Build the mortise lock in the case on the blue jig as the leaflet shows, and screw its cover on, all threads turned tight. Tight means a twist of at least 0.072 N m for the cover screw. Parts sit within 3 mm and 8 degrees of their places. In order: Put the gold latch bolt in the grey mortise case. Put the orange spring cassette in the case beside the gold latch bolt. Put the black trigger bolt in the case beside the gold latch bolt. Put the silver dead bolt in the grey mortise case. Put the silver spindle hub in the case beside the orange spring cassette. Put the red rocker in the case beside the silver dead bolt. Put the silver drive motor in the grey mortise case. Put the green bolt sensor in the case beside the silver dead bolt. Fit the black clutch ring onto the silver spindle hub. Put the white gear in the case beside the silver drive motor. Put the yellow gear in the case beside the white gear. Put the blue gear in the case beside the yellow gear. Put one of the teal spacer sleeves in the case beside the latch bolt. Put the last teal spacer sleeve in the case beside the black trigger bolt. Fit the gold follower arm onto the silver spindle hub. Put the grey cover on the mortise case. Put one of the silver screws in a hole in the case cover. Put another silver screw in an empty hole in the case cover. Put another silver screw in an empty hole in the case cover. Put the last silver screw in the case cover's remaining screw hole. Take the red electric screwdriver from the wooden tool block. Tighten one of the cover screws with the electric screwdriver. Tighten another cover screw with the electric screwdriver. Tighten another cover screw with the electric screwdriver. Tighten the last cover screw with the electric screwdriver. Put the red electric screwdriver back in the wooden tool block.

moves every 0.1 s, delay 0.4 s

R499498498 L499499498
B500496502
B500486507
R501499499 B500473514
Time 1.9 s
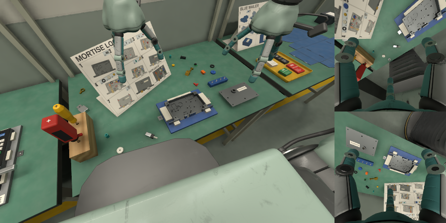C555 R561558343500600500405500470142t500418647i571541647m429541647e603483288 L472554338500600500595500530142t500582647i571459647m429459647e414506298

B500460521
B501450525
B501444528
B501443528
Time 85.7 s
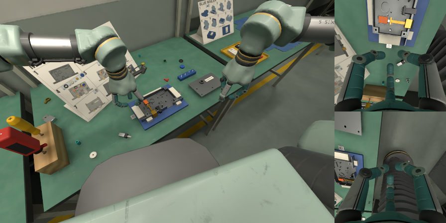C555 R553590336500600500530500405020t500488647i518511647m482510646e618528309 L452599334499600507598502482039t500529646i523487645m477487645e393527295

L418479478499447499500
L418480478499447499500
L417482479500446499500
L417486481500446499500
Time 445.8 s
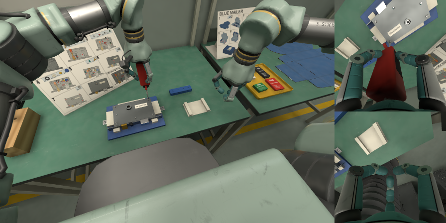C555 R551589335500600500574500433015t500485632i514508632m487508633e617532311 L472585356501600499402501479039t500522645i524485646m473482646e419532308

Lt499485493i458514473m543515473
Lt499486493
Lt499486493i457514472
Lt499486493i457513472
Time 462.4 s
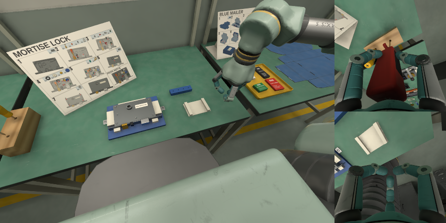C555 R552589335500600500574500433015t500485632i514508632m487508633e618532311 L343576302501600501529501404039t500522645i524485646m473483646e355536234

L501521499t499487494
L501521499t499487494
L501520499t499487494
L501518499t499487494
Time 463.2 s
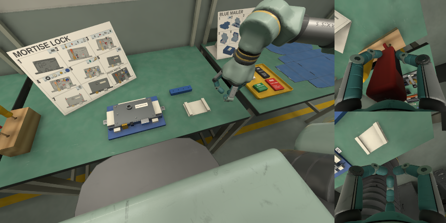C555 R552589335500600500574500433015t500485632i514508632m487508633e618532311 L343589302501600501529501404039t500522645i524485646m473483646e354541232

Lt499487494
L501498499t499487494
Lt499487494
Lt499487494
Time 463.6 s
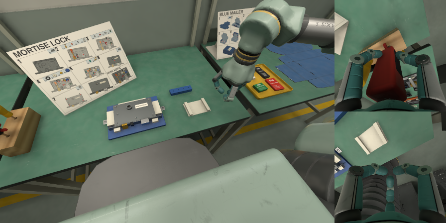C555 R552589335500600500574500433015t500485632i514508632m487508633e618532311 L343593302501600501529501404039t500522645i524485646m473483646e354543232

L501499499t499490495i464514478m537514479
Lt500496498i485505494m515505495
Lt500501500i500499500m500499500
Lt500501500i501498500m499498500
Lt500502500i502498500m498498500
L501499499t500504500i502498500m497498500
Lt500515501i509494500m490494500
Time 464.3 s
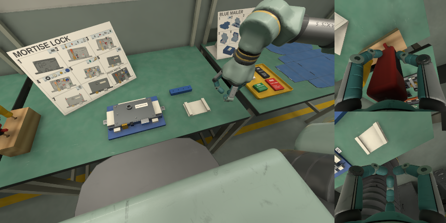C555 R551589336500600500574500433015t500485632i514508632m487508633e618532311 L343593302501600501529501404041t500523645i525485646m472483646e354543232

Lt500517501i512493500m488494500
Li509496500m492497500
L501498499t500507500m499500500
hold
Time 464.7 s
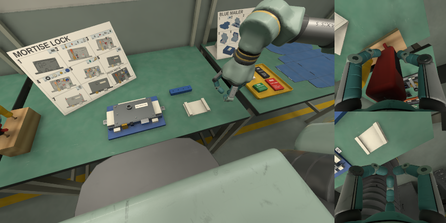C555 R551589336500600500574500433015t500485632i514508632m487508633e618532311 L343593302501600501529501404048t500527645i528483646m469481646e354543232

hold
Lm501501500
hold
hold
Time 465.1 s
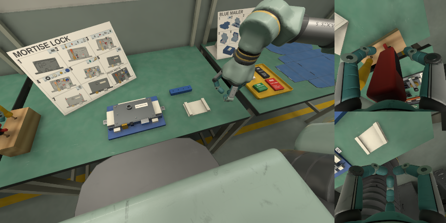C555 R551589336500600500574500433015t500485632i514508632m487508633e618532311 L343593302501600501529501404072t500543646i538478646m461477646e354543232

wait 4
L501495499
L501490499
L501478499
L501465499
L501453499
L501445499
L503442498
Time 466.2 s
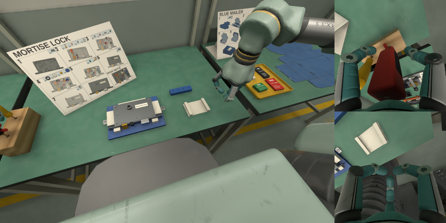C555 R551589336500600500574500433015t500485632i514508632m487508633e618532311 L343592302501600501529501404072t500544646i538478646m462478646e354543232

L506443496e505470508
L512450494e505472503
L517460491
L517472491
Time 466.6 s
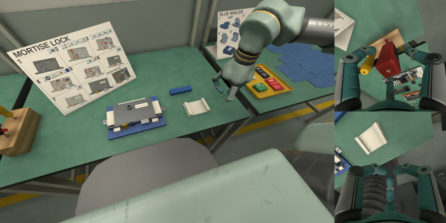C555 R551589336500600500574500433015t500485632i514508632m487508633e618532311 L343577302501600501529501404072t500544646i538478646m462478646e354536234

L513482493
L508490495
hold
hold
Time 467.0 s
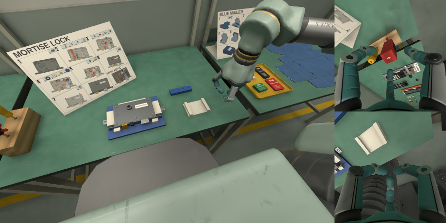C555 R551589336500600500574500433015t500485632i514508632m487508633e618532311 L346565300501600501529501404072t500544646i538478646m462478646e355530234

hold
hold
hold
hold
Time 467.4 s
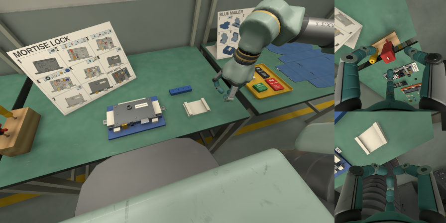C555 R551589336500600500574500433015t500485632i514508632m487508633e618532311 L349562299501600501529501404072t500544646i538478646m462478646e356528233

L506499497
L514500495500503500500
L529503491500515500500
L543505486500530500500
L554507483500544500500
L561508480500552500500
L564508479499556500500
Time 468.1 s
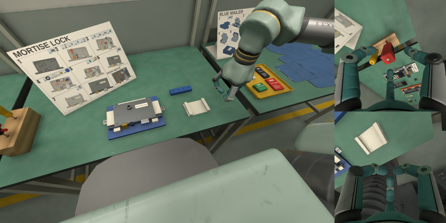C555 R551589336500600500574500433015t500485632i514508632m487508633e618532311 L351562298501600501528501404072t500544646i538478646m462478646e355528232

L566509479499557500500
L565513479499558500500
L562520480500558500500
L553533482500557500500
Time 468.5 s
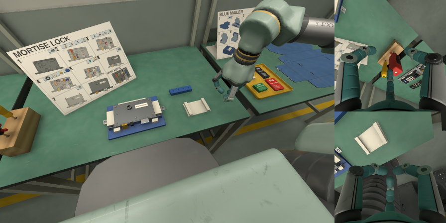C555 R551589336500600500574500433015t500485632i514508632m487508633e618532311 L368565293500600501479501402072t500544646i538478646m462478646e355530228

L542544485500555499500
L528550490500547499500
L516549493500537499500
L508539496500524499500e498511497
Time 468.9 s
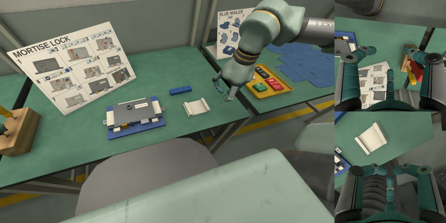C555 R551589336500600500574500433015t500485632i514508632m487508633e618532311 L386570288499600500428500430072t500544646i538478646m462478646e354532229

L504527497e499507498
L502514498
L501506499
hold
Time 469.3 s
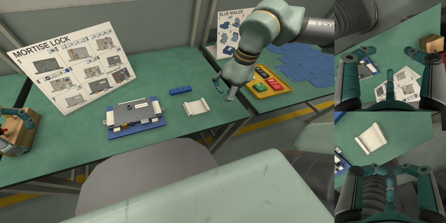C555 R551589336500600500574500433015t500485632i514508632m487508633e618532311 L393585286500600500406500467072t500544646i538478646m462478646e354537229

hold
hold
hold
hold
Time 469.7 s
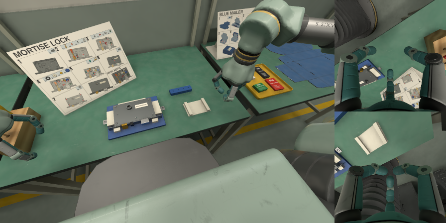C555 R551589336500600500574500433015t500485632i514508632m487508633e618532312 L394589285500600500404500472072t500544646i538478646m462478646e353538228

hold
L499499499
hold
hold
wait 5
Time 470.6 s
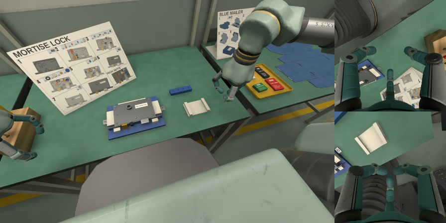C555 R551589336500600500574500433015t500485632i514508632m487508633e618532311 L393589285500600500404500472072t500544646i538478646m462478646e353538228

hold
hold
hold
hold
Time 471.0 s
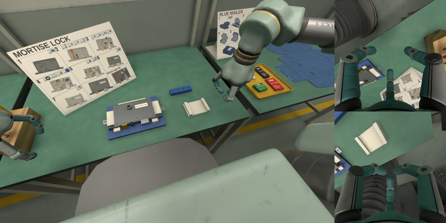C555 R551589336500600500574500433015t500485632i514508632m487508633e618532311 L393589285500600500404500472072t500544646i538478646m462478646e353538228

hold
hold
hold
hold
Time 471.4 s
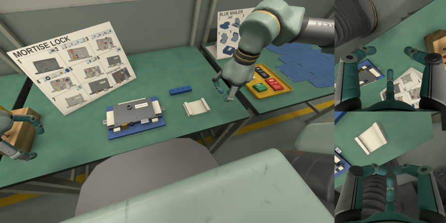C555 R551589336500600500574500433015t500485632i514508632m487508633e618532311 L393589285500600500404500472072t500544646i538478646m462478646e353538228

done
